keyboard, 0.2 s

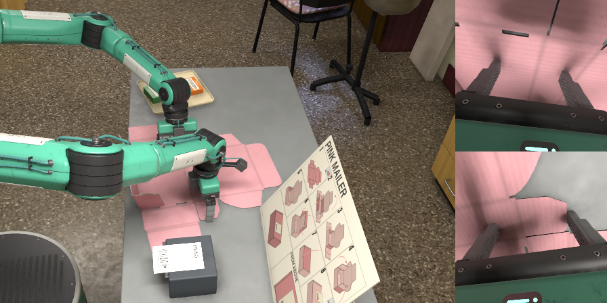R -11 1033 964, -2 100 3, 26 3 -97, 105. L -92 1029 1130, 8 94 -35, 97 0 22, 90. Base. Camera 1847, 3 66 75, 100 -5 0

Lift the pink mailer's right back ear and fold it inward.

R> r5 i1 x1 L> w1
